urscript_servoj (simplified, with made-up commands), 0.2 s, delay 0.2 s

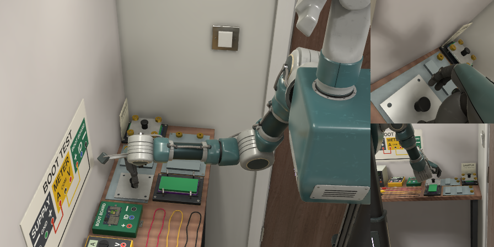R joints 12 17 -11 90 -19 -93 79, 513 -308 46, 0 -1 -100, 30 -95 1, 63, tips 15 7 124, 24 86 125, 6 86 125, -10 40 66, -21 39 60. Torso joints 856. Base. Camera 290 770 1108, 4 -78 -62, -100 -5 0
servoj([0.2171, 0.2896, -0.1876, 1.5669, -0.3344, -1.6186, 1.3797])
rq_move(87)
set_thumb([0.015, 0.007, 0.124])
set_index([0.024, 0.086, 0.125])
set_middle([0.006, 0.086, 0.125])
set_ring([-0.010, 0.040, 0.066])
set_little([-0.021, 0.039, 0.060])
set_torso([0.856])
set_base([0.000, 0.000, 0.0000])

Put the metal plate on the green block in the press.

servoj([0.2129, 0.2862, -0.1876, 1.5401, -0.3382, -1.5903, 1.3921])
set_thumb([0.015, 0.008, 0.124])
set_ring([-0.010, 0.040, 0.065])
set_base([0.000, 0.000, 0.0002])
